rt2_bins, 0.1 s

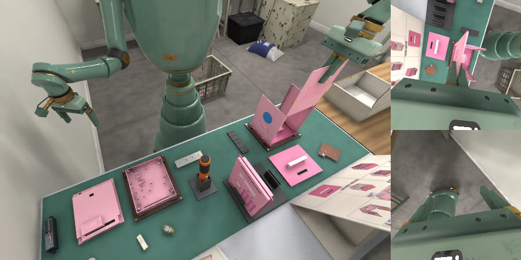R 463 -293 90, 0 0 -100, 0 -100 0, 110. L 369 514 321, 15 -22 -96, -82 -57 0, 1. Camera 860 218 637, -61 -9 -79, -15 99 1

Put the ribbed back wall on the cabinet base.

0 128 128 128 128 128 128 0 127 128 119 128 128 128 254
